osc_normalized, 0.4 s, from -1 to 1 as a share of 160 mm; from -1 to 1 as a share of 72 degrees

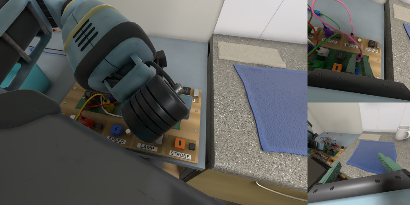R 413 -353 1100, 59 70 -40, 77 -64 1, 110. L 417 111 939, 64 14 -76, 25 -97 3, 17. Base. Head 28 55. Camera 190 34 1263, 51 27 -82, 47 -88 0

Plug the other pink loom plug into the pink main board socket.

[0.000, 0.000, 0.000, 0.000, 0.000, 0.000, -1.00, 0.006, 0.003, -0.060, -0.004, 0.006, 0.011, 1.00, 0.000, 0.000, 0.000, 0.000, 0.000]
